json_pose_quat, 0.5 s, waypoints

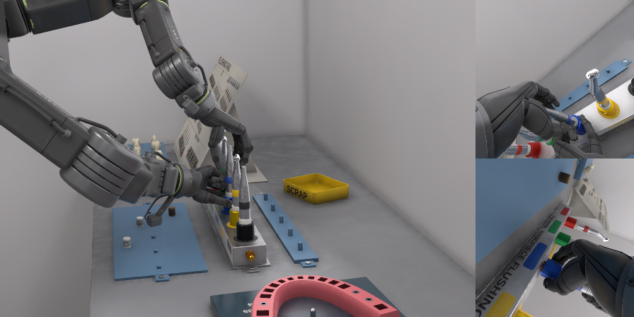R 543 6 56, 90 -17 -41, 19 98 0, 23, tips 13 23 104, 20 60 105, 6 57 105, -8 34 53, -17 33 48. L 540 6 134, -1 1 -100, -99 -12 1, 30, tips 13 -17 104, 18 -60 105, 3 -60 105, -11 -59 102, -24 -60 92. Base. Camera 329 -1433 514, 15 96 -25, 99 -16 -3
{"right": {"position": [0.543, 0.006, 0.056], "rotation": [0.541, 0.080, 0.835, -0.053], "gripper": 0.023, "thumb": [0.013, 0.023, 0.104], "index": [0.020, 0.060, 0.105], "middle": [0.006, 0.057, 0.105], "ring": [-0.008, 0.034, 0.053], "little": [-0.017, 0.033, 0.048]}, "left": {"position": [0.540, 0.006, 0.134], "rotation": [0.002, 0.749, -0.662, -0.006], "gripper": 0.030, "thumb": [0.013, -0.017, 0.104], "index": [0.018, -0.060, 0.105], "middle": [0.003, -0.060, 0.105], "ring": [-0.011, -0.059, 0.102], "little": [-0.024, -0.060, 0.092]}, "base": [0.000, 0.000, 0.000]}

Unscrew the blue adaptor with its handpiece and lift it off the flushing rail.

{"right": {"position": [0.542, 0.007, 0.057], "rotation": [0.543, -0.026, 0.839, 0.015], "gripper": 0.008, "thumb": [0.014, 0.038, 0.099], "index": [0.019, 0.053, 0.104], "middle": [0.005, 0.050, 0.103], "ring": [-0.008, 0.034, 0.049], "little": [-0.017, 0.033, 0.045]}, "left": {"position": [0.539, 0.008, 0.134], "rotation": [0.000, 0.334, -0.942, -0.003], "thumb": [0.013, -0.018, 0.104], "index": [0.018, -0.061, 0.105], "little": [-0.024, -0.062, 0.092]}}
